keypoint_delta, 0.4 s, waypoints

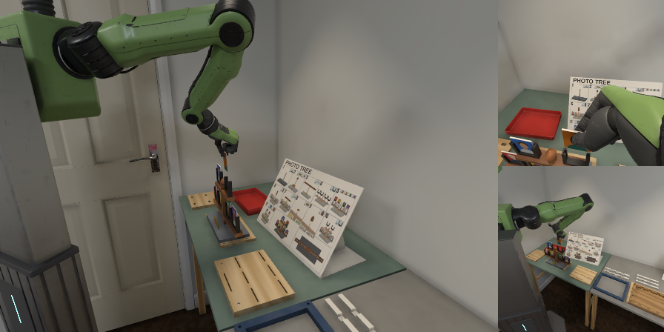R -91 219 933, -14 87 47, 97 3 22, 0, tips 15 37 125, 17 50 125, 7 44 71, -10 38 59. Base. Camera 558, -1 28 96, 100 3 0

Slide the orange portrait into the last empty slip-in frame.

R501528500499499500499499500t501513496i501494498m500500500r500500500 B500500500
